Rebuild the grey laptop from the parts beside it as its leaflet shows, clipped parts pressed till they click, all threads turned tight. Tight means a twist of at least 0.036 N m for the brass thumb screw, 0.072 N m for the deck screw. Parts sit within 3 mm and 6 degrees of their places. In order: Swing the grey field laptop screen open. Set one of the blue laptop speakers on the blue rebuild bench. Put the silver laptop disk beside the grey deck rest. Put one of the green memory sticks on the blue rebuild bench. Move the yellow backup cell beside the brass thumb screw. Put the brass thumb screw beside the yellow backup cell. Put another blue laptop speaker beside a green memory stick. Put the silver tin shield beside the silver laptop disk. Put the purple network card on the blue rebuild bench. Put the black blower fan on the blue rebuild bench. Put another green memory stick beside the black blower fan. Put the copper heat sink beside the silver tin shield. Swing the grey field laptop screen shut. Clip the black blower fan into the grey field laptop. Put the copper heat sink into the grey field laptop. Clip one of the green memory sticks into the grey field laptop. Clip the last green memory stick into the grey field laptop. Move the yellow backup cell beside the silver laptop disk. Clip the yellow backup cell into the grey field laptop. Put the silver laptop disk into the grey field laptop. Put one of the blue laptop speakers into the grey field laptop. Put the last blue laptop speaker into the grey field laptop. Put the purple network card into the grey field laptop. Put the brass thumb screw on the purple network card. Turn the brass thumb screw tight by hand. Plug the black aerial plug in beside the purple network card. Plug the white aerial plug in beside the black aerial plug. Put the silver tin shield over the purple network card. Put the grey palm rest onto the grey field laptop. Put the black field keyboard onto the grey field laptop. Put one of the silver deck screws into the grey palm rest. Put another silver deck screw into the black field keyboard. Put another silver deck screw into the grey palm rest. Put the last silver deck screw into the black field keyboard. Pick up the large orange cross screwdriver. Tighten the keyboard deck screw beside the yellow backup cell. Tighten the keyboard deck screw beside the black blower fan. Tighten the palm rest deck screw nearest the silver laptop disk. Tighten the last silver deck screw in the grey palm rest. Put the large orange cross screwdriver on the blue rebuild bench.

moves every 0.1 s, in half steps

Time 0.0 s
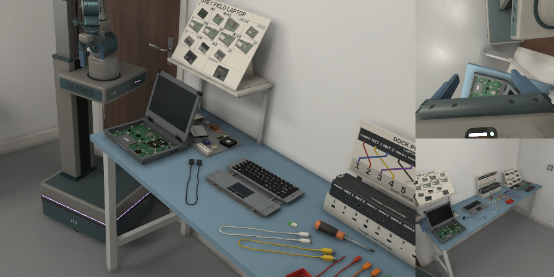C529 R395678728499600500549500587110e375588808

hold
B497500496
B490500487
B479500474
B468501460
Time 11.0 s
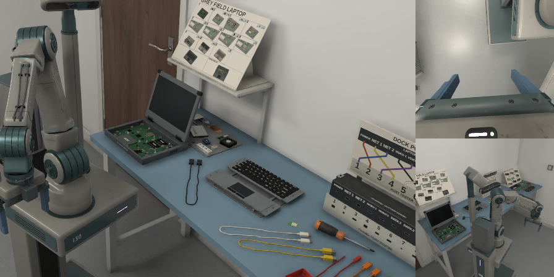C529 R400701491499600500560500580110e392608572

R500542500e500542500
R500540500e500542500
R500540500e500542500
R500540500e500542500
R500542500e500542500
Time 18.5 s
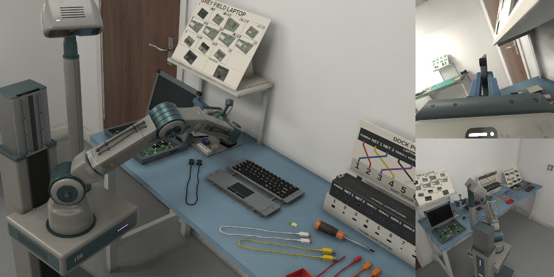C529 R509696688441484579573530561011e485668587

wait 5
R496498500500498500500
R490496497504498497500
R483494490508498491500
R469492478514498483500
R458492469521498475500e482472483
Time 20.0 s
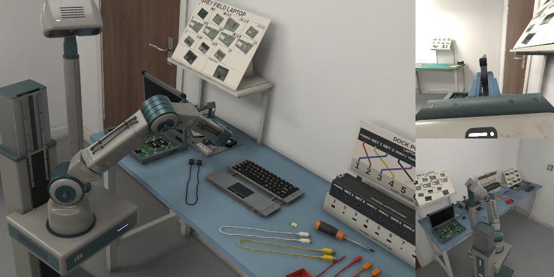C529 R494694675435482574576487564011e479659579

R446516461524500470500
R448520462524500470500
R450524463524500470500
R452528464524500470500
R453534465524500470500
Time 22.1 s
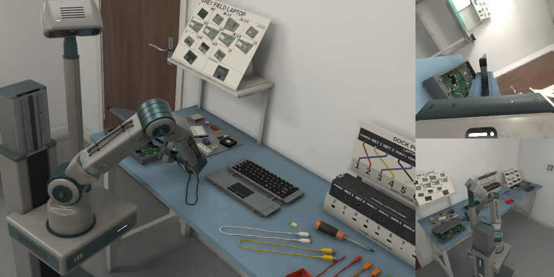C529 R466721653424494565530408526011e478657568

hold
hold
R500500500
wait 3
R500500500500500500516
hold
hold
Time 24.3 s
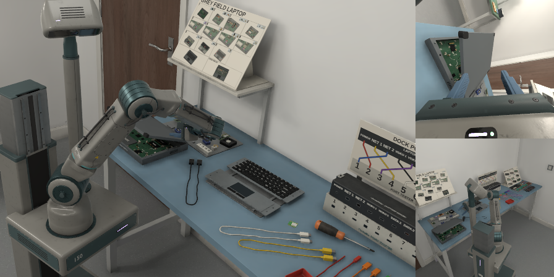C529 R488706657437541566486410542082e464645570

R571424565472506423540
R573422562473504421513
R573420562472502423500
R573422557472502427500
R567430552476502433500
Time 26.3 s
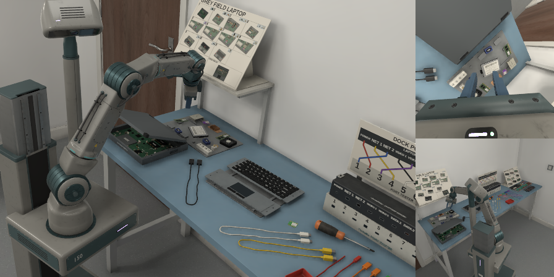C529 R500703690495592538500462592032e448641598

R456594558489584544500
R467588566487584543500
R479582573484582544500
R487578575484580541500
R492576571486576538500
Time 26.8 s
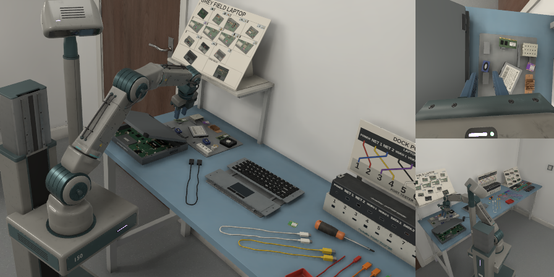C529 R493726708486593533575488565032e452652616

R492572555489558528500
R496566536493538517500
R497548517498520508500
R500530504
R501514498
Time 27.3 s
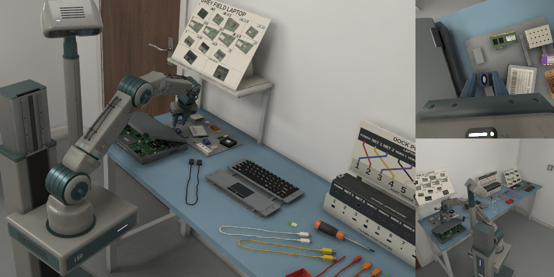C529 R492740715483593533589500545032e454662625

hold
hold
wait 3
R501510498
R502520497
R500530496
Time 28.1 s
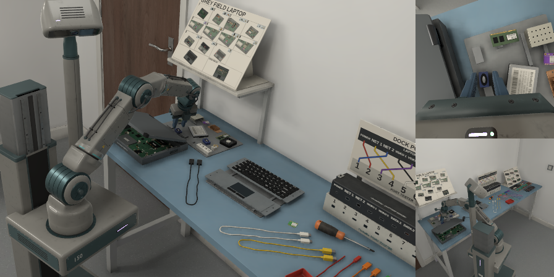C529 R493742715483593533589500545032e455662626

R499532497500498500500
R498524499
R500514500
hold
hold
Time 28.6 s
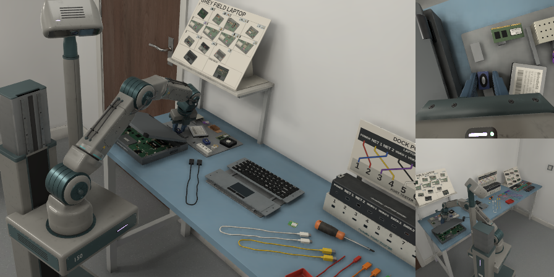C529 R493747715483593533589500546032e456664626

R500502500498500499484
hold
hold
hold
R498500499
R498494499500500500493
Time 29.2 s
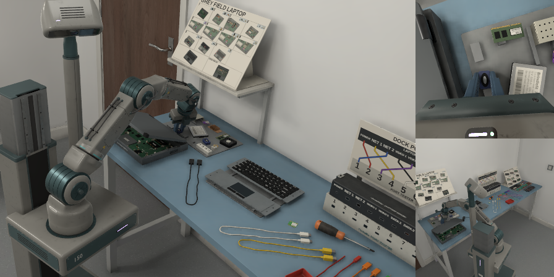C529 R492747714483593532589500546021e456664626

R498486499500500500504
R500470500
R500458500
R501452498
R500452496
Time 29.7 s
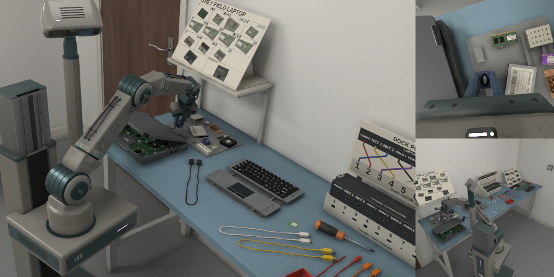C529 R492738714484593532589500546021e454661625

R501458489500502500500
R502466480500504500500
R504478468500508500500
R506484457500510500500
R504490452499512502500
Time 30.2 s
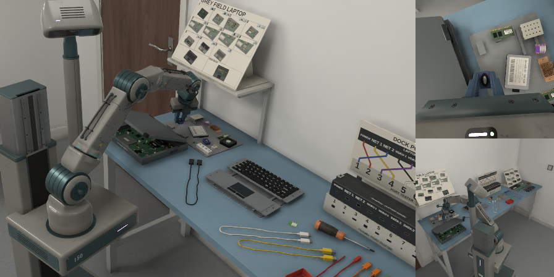C529 R493731707486593533591500540021e452655619

R505492450497512501500
R505492450498512499500
R504490452500512500500
R507490451500512500500
R508492449498510499500
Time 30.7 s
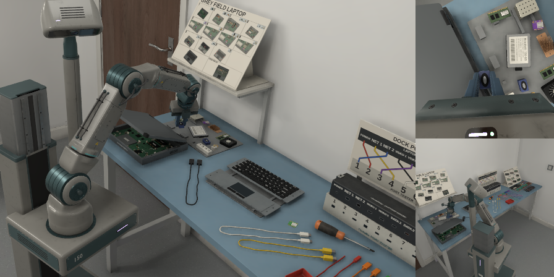C529 R495729694490593534595500530021e448646610

R505492450498510499500
R505492450500512500500
R507492451500512500500
R507492451498512499500
R506492453498512499500
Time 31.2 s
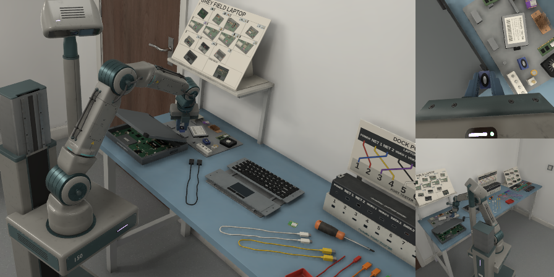C529 R497727680494594535598499519021e443640602

R505492450500512500500
R506492448500510500500
R505492450498510499500
R504496452498512499500
R501500453500514500500
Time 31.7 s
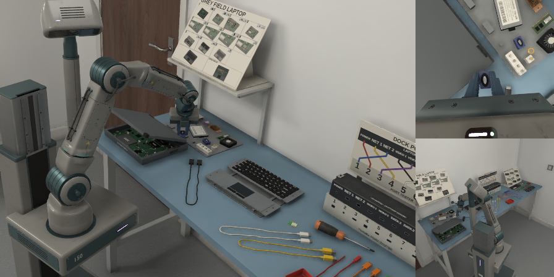C529 R498725667498594535600499509021e438636594

R499508453502514501500
R497516457500514500500
R493524459500514500500
R490526460502516501500
R490530465502514501500
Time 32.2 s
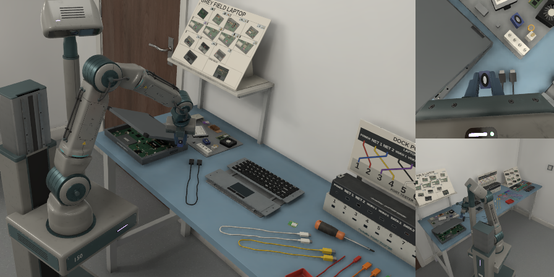C529 R496730656503593537600499495021e434633588

R493534471500510500500
R498540483500506500500
R499544493500504500500
R499546497
R498544499e517510519
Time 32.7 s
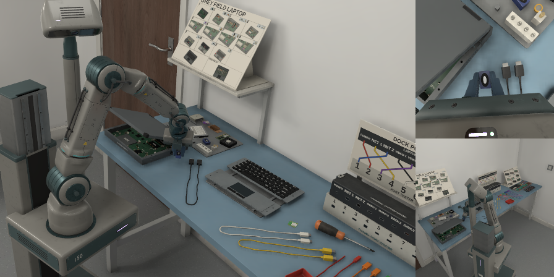C529 R495742653504593536600499491021e436633589

R500534500
R499522502
hold
R501502498
hold
hold
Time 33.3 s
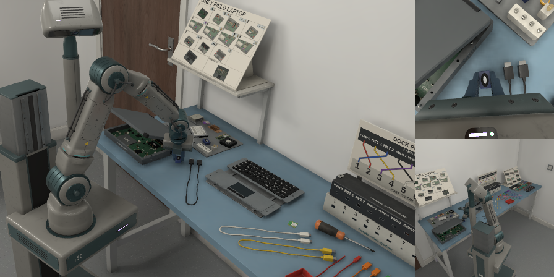C529 R496746653504593536600499491021e438635591

hold
R500502500
R500506500
R498510499
R498510499
R500508500
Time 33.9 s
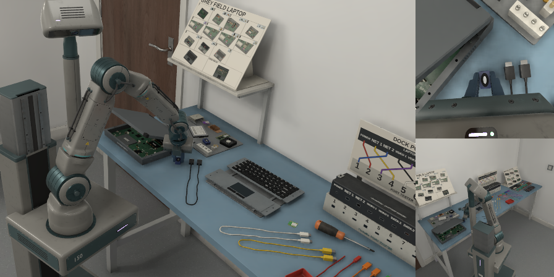C529 R495748653504593536600499491021e439635592

R500508500
R500508500
R500500500
hold
hold
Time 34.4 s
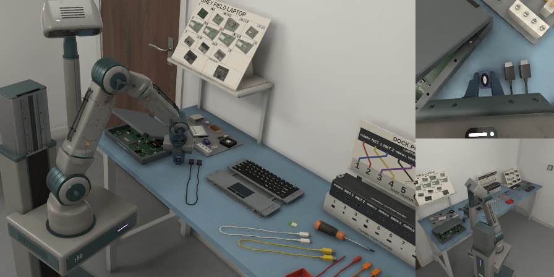C529 R496748653504593536600499491021e440635592

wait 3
R498500499500500500508
hold
R500500500500500500510
R502500501500500500508
R500498500
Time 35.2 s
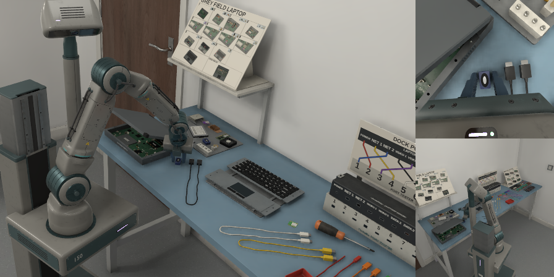C529 R496748653504593536600499491029e440635592

R500492500
R500484500
R500470500
R500460500
R505456503498496499500
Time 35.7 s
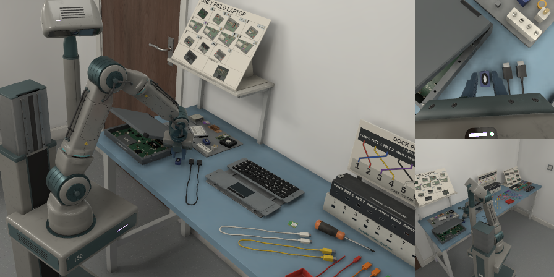C529 R496742653504593537600499491029e437634590

R514462508496492500540
R525472516495488502540
R531480522493486501540
R536484525491482500540
R538484526491480500540
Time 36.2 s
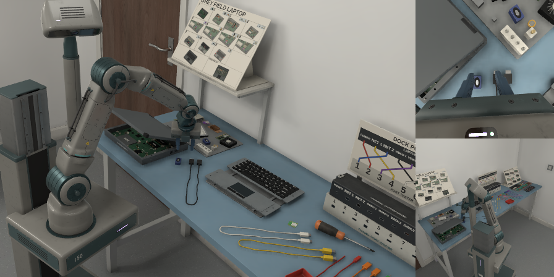C529 R502735657500595531600499502059e440636593

R537486528493482501521
R533488530497484501500
R527490538503486502500
R521492544509490500500
R515494550512492500500
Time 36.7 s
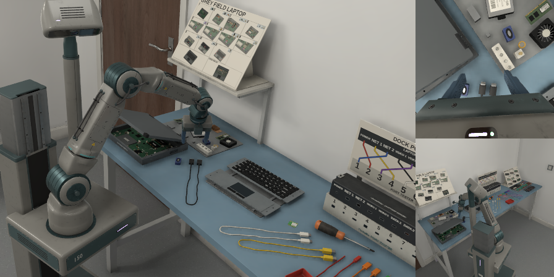C529 R511732667495595530599500516080e449642600

R513494551514494499500
R512498553517494503500
R506500554519496504500
R504504555520496505500
R502504554520498505500
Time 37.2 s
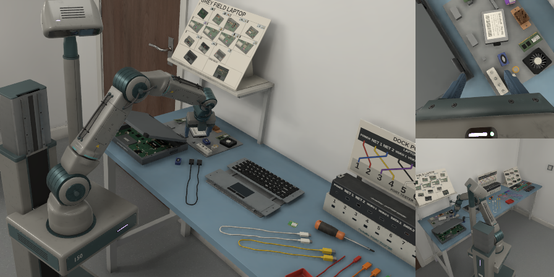C529 R513732681491590544598499521080e455647603

R505506553520498505500
R504506555522496506500
R504504555522498506500
R504504555519498506500
R499504555519498506500
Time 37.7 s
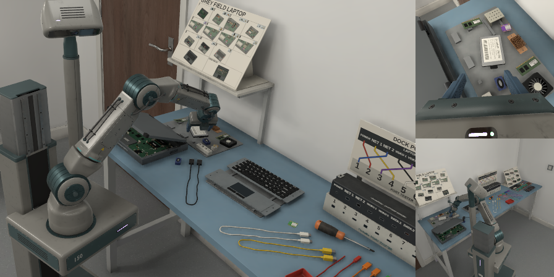C529 R514733696485579559597500524080e463654605

R503506552520498505500
R504504550520498505500
R503504552519498504500
R504506555514498503500
R504508550512500502500
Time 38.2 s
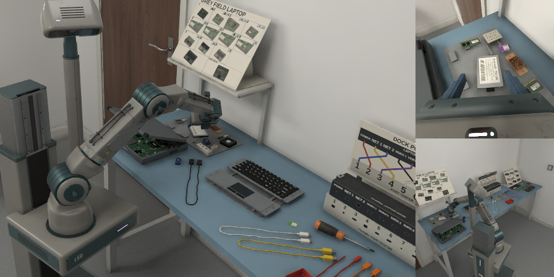C529 R515735710481568570597500526080e470662609

R502510545511500501500
R502512538508500502500
R501512523
R500512512503500499500
hold
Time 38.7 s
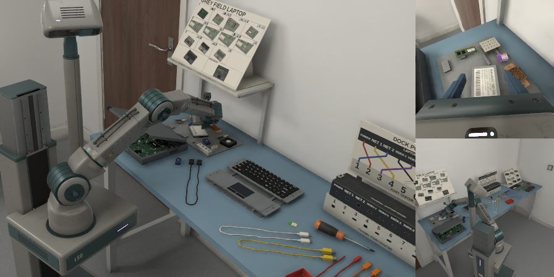C529 R515738719480564574597500526080e473669613

R500502500
hold
hold
R500506500
R500514500
R499526502
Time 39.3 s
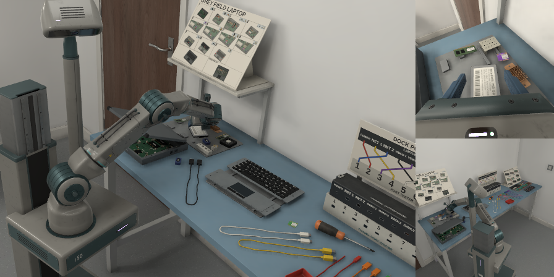C529 R515740719480564575597500526080e474670613

R497532501
R497530501
R500522500
R500514500
R500510500
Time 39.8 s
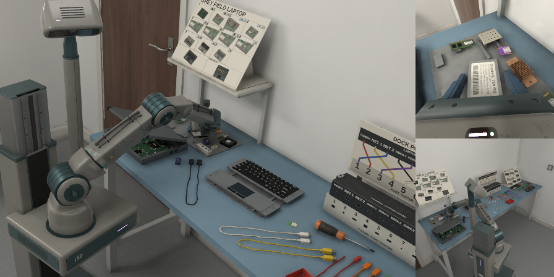C529 R515746719480564575597500526080e475672613

hold
R500506500499500502482
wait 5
R500506500498500499490
hold
hold
R498498499
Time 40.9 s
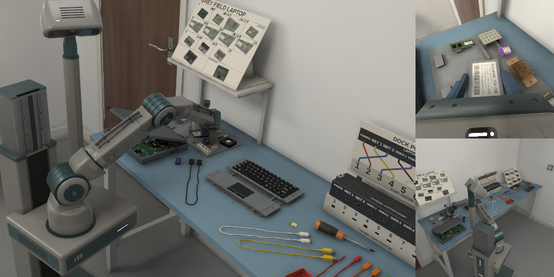C529 R515746719480563575597500526069e476673613

R499486497
R500464488
R503446474500498500500
R509450439500496500500
R516468406500494500500
